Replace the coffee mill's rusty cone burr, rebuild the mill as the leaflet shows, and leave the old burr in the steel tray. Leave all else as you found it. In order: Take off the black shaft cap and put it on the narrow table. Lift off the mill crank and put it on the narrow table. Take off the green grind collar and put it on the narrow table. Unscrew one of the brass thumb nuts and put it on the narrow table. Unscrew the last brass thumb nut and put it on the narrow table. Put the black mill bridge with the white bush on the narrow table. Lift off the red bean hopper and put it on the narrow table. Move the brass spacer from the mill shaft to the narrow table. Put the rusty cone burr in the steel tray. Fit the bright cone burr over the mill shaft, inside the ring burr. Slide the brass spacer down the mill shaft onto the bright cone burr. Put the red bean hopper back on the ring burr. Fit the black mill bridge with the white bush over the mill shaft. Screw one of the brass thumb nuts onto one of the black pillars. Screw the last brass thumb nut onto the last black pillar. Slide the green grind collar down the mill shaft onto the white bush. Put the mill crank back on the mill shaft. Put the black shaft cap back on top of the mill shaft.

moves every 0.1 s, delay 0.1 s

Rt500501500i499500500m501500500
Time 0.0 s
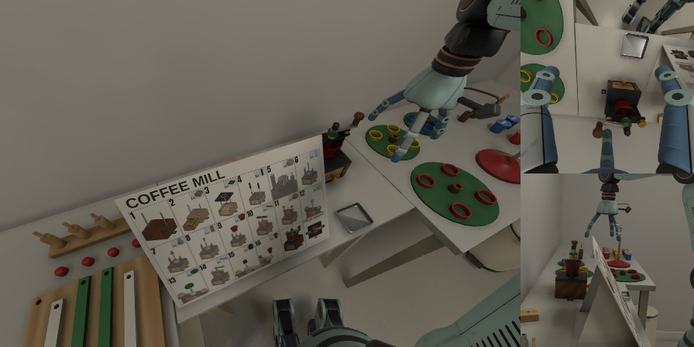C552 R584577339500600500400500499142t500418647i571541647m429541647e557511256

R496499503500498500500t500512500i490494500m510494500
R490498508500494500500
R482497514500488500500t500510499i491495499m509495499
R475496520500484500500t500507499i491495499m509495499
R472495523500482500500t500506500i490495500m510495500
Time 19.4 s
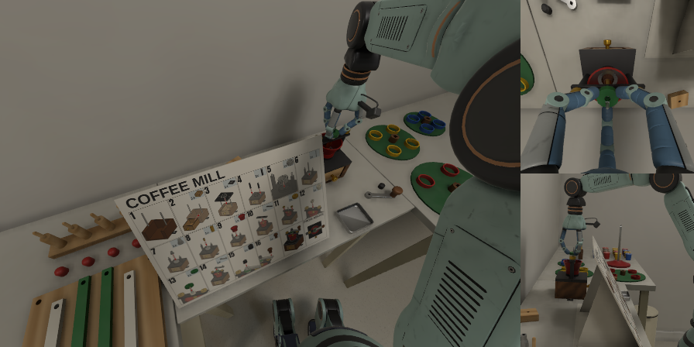C552 R554592362500600500401500512027t500478646i519511646m482510646e553520276

R500475500
R501471500500501500500
R506476499500508500500
R513486498500517500500
R523500496499530500500
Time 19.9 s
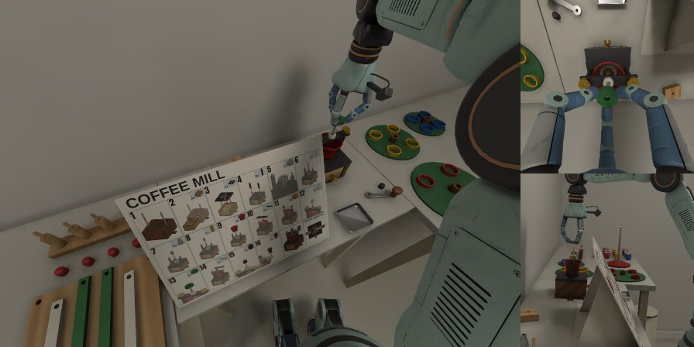C552 R556580362500600501402500521027t500478646i520511646m482510646e554519275

R531513495499541500500
R536525494500545500500
R536531493500546500500t500509497i489494495m511494495
R535534493500546500500t500510496i487493494m513493494
R534536494500545499500
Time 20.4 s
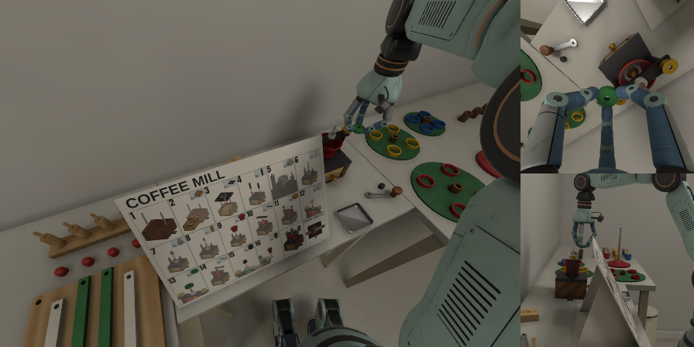C552 R574591359499600500446500584027t500478646i520511646m482510646e559519274

R532537494500543499500
R531539494500541499500
R529540494500538499500
R527542495500536500500
R523543495500532500500
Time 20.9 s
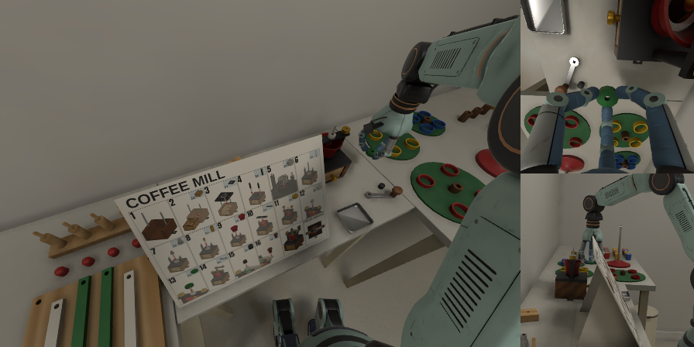C552 R591613356500600500520500598027t500478646i520511646m482510646e565522279

R519543496500526499500
R513538497500518499500
R508531498501510500500
R504521499501504500500
R501512500t500507498i491495497m509495497
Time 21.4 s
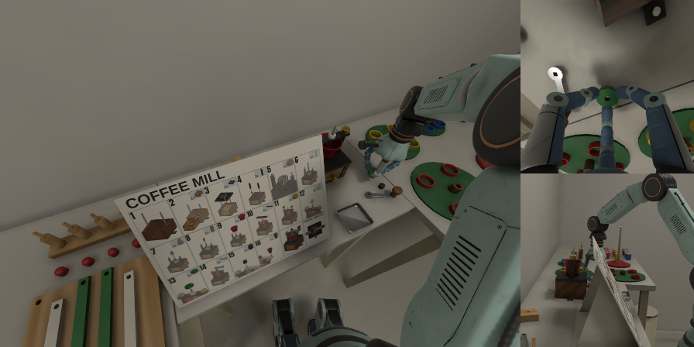C552 R599633354500600500554500584027t500478646i520511646m482510646e570528285

R499505500
Ri491495496m509495496
hold
hold
R500501500t500503499i495497498m505498498
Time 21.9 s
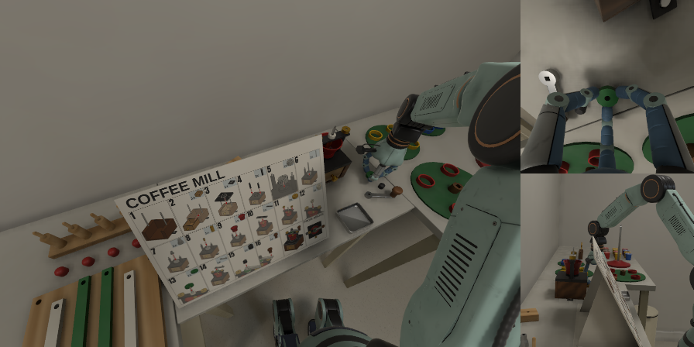C552 R599635354500600500554500584027t500478646i520511646m482510647e570528285

Rt500501500i500500501m500500501
Rt500498500i502501500m498501500
R500498500500501500500t500496500i503502500m496502500
R499490500500502500500t500496499i503502499
R498478501500504500500t500498500m496502500
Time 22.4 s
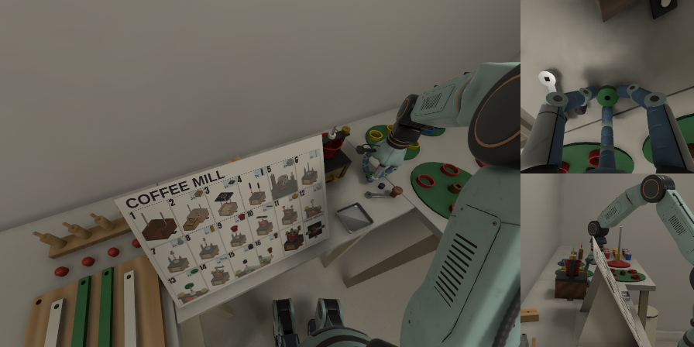C552 R599634354500600500555500584034t500475647i522512647m479512647e569527285

R495464503499511500500t500499500i501501500m497502500
R491453505499519501500
R486450506499528501500t500499500
R482452507498537502500
R478455509498544502500
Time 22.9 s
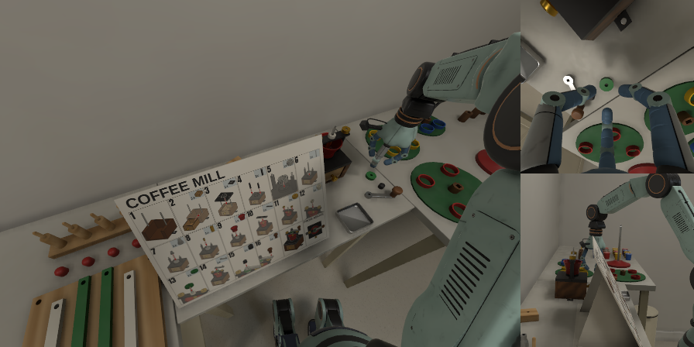C552 R594612356499600499580501559039t500473646i524514647m476514647e565522279

R477458511497548502500
R476463511496550502500
R475469511496551501500
R475475510496550501500
R475479510495551501500
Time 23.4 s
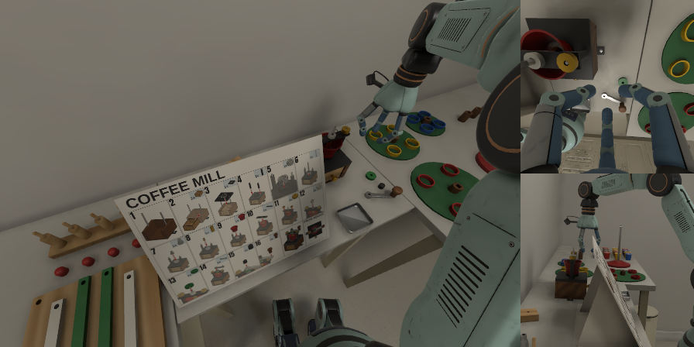C552 R579590362494600497593505463039t500472646i524514647m476514647e562523280

R476485510495551501500
R476493510495550501500
R479505509495544501500
R483515507495535500500
R490517504497521500500
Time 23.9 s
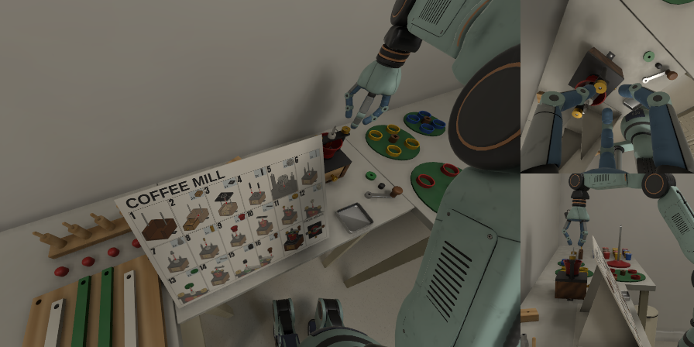C552 R568588366489599495539500408039t500472646i524514647m476514647e560526284

R496514502499508500500
R500508500
R500503500
R500501500
hold
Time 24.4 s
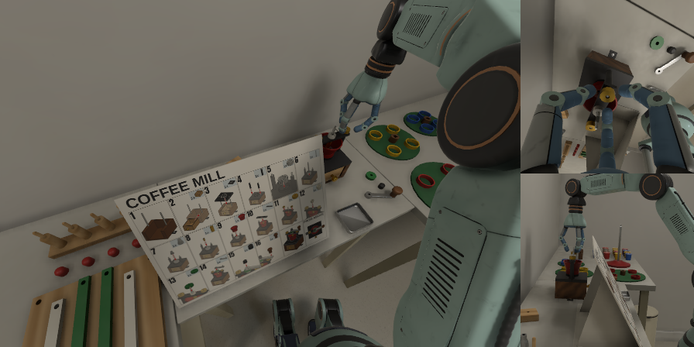C552 R566593367489599495527498404039t500472646i524514647m476514647e560526285

hold
hold
R500502499t500504500i496498500m505497500
R500505499
R500505499t500504500i496498500m505497500
R500503500t500504500i496497500m505497499
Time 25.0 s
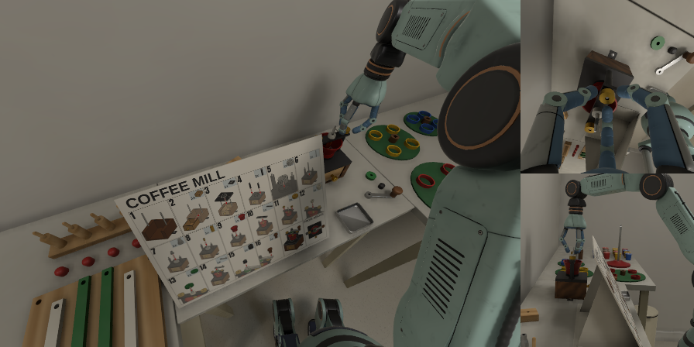C552 R566595367489599495527498404030t500477646i520512647m481511647e560526285

R500501500t500504500i496497500m505497499
Rt500504500i496497500m505497500
Rt500504500i495498500m504498500
Rt500504500i495498500m499500500
Rt500503498i495497497m505497497
Rt500509495i487493492m515492492
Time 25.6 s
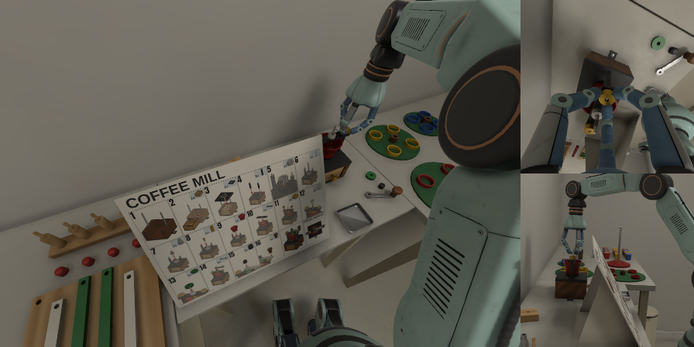C552 R566595367489599495527498404021t500481647i516509647m484509647e560526285

Rt500513493i483490489m519489489
hold
Rt500512495i484492491
R500500500500499500500
R500500500501489501500
R500500500503477502500
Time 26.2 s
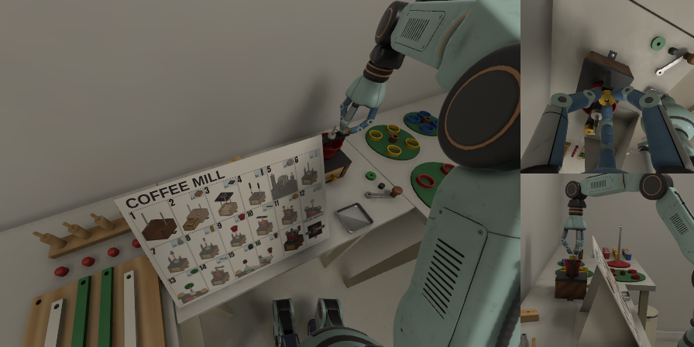C552 R566595367488599495538500408018t500482646i515508646m485508646e560526285

R500500500505463502500
R500499500506451502500
R500500500506446503500t500513494i484491491m519490489
R500500500506445503500t500515492i481490489m521489487
R500500500507446503500t500517491i479489487m523488486
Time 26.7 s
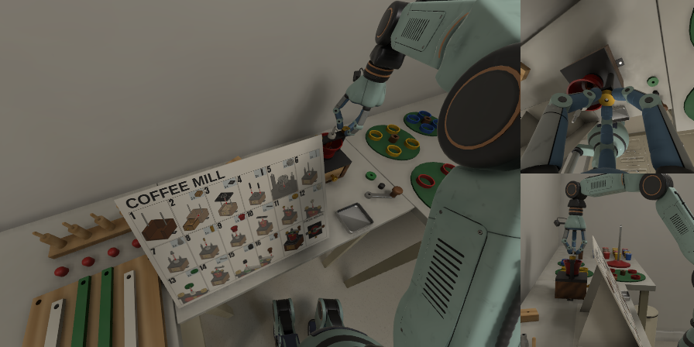C552 R566595367489599495594509466018t500482646i515508646m485508646e560526285

R500500500507446503500t500518490i478489486m524488485
R500499500506445503500
R500500500506444503500
R500500500506445504500
R500499499507445504500
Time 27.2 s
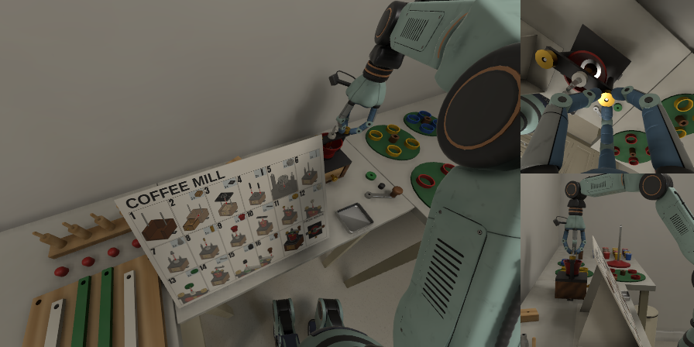C552 R566595367489599495576512564018t500482646i515507646m486508645e560526285

R501500500507445503500m522487486
R501500500506445503500
R501499500506445503500
R501500500506445504500i476490485m521487488
R501500500506445504500
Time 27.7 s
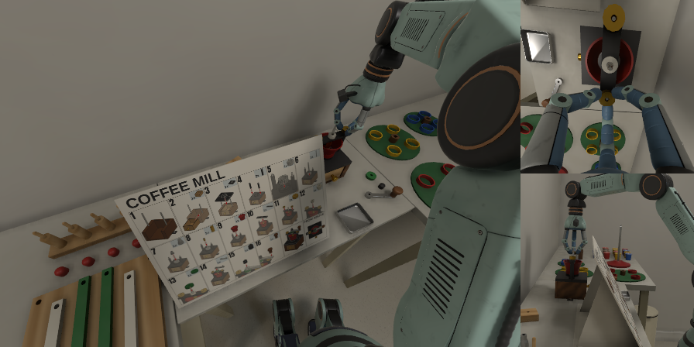C552 R566595367489599495473502596017t500483645i516507646m487509645e560526285

R501500500507446503500
R500500500507445503500
R500500500506445503500i474489484
R501500501506446503500
R500500501506445503500
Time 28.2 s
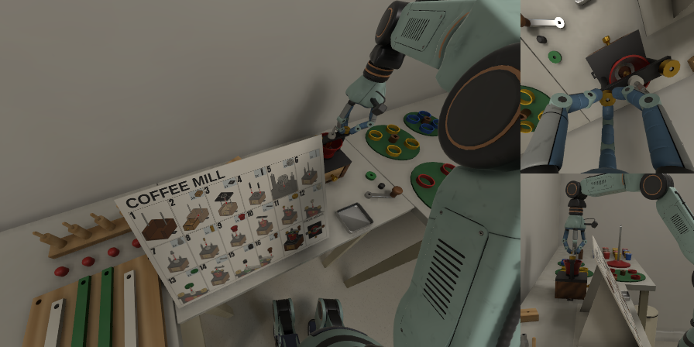C552 R566595367489599495407491535017t500484645i516508647m486509646e560526285

R500500501506444503500t500515492m521484486
R500500501506445503500
R500500501506445504500
R500500501506446503500
R500500501507446503500i476489484m523485485
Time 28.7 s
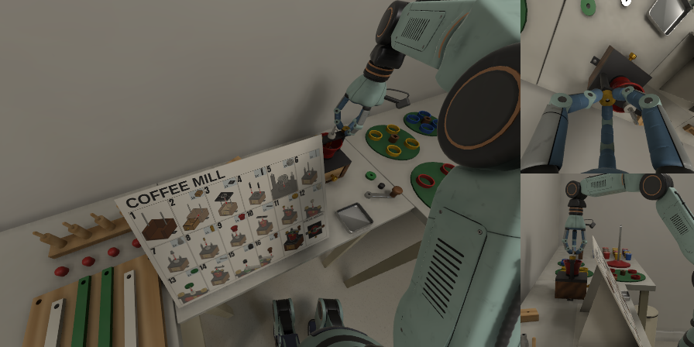C552 R566595367489599495424488437017t500484645i514509646m485509646e560526285

R500500500506449503500
R499500501503468502500
R499500501501488501500t500515493i478488485m525487485
hold
hold
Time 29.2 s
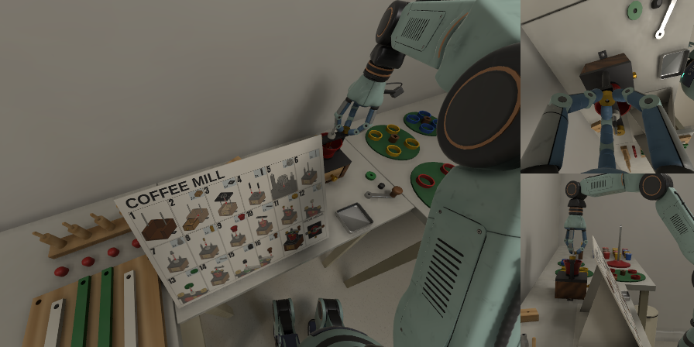C552 R566595367488599495464491407017t500484645i513509646m484508647e560526285

R499500500500502500500t500511495i483490490m520490489
R499499500500505500500t500504498i494497497m507496497
R499498500498516499500t500499500i501501500m499500500
R499498500496529498500t500497500i502502500m497501500
R500498500495542498500t500496500i502503500m496501500
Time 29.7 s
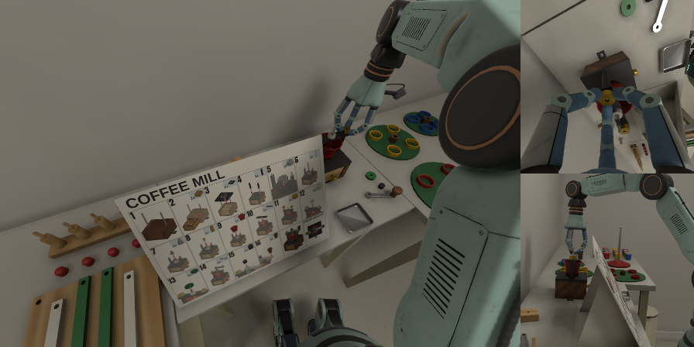C552 R566595367489599495442489419022t500481645i517510647m483509647e560526285

R500499500494551497500i501502499
R500500500493556497500t500500499i502501500m497502500
R500500500493556497500t500499500i503501500
R501500500493556497500t500498501
R501500500494557497500
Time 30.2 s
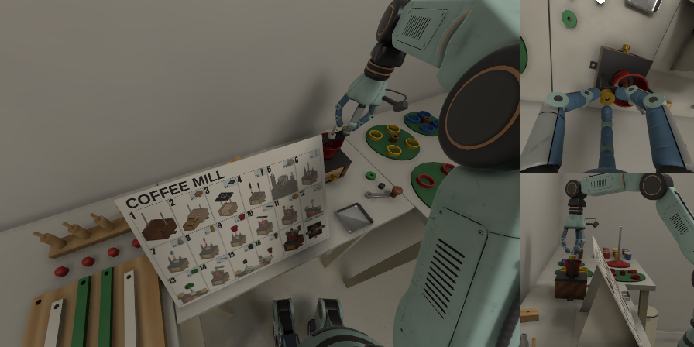C552 R566594367488599495402490519030t500478646i519512646m479511647e560526285

R500500500494557497500t500498501i501500500
R500500500493556497500
R500500500493557497500i501500500m501501499
R500500500493557497500
R500500500493556497500
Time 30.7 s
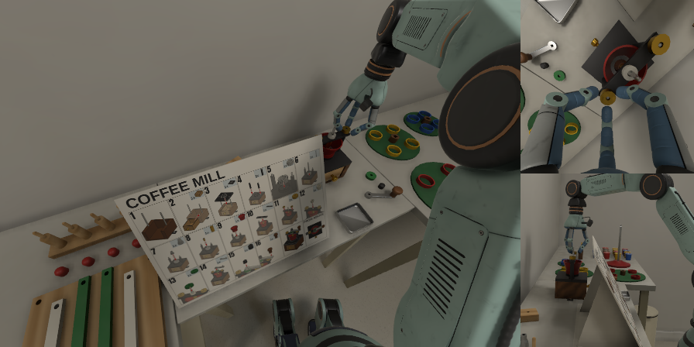C552 R566594367489599495470501595031t500477646i520512646m480512646e560526285

R500500500493556497500
R500500500494557497500
R500500500494557497500
R500500500494556497500
R500500500493556497500
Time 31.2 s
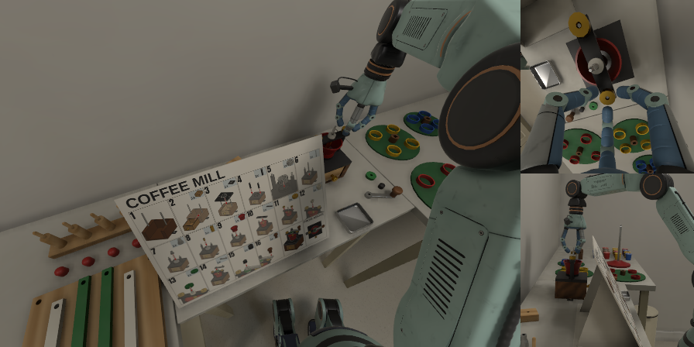C552 R566594367489599495569511571031t500477646i521512646m480512646e560526285

R499500500493556497500
R500500500494556497500
R500500500494556497500
R500500500493556497500
R500500500493556497500
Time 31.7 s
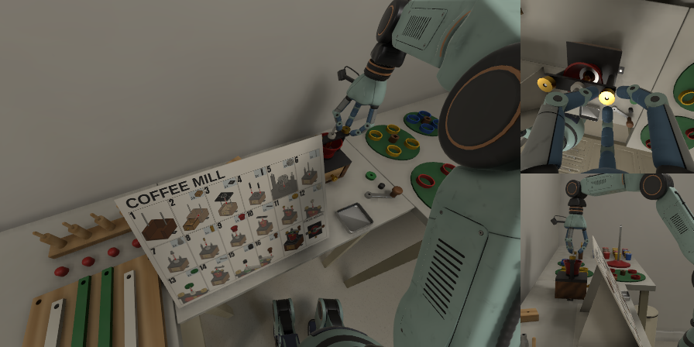C552 R566594367489599495598510483031t500477646i521512646m480512646e560526285

R500500500494556497500
R500500500494556497500
R500500500493556497500
R500502500493557497500
R500503500494553497500
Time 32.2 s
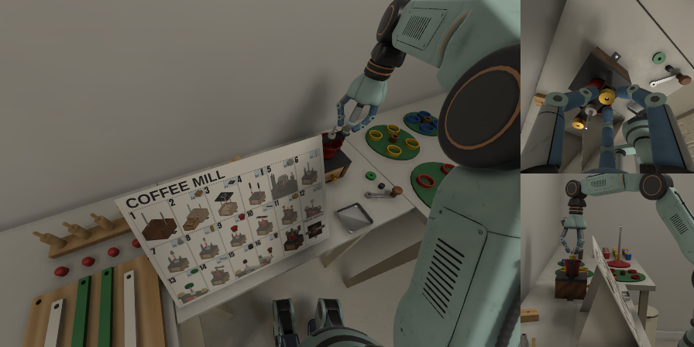C552 R566595367488599495532499405031t500477646i521512646m480512646e560526285

R500502500496533498500
hold
R500500500500502500500
hold
Rt500504500i496498500m503497500
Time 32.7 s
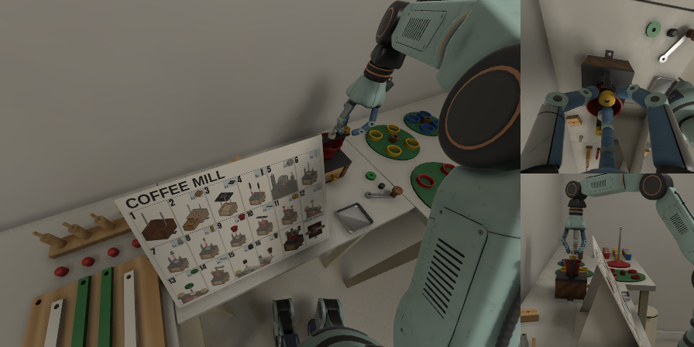C552 R566595367488599495503496400031t500477646i521512646m480512646e560526285

R500500500500499500500
R499500500500498500500t500504500i496497500m503498500
R499500500500498500500t500504500i496497500m504498500
R500500500500498500500t500504500i496497500m504498500
R500500500501495500500t500499500i501500500m504498500
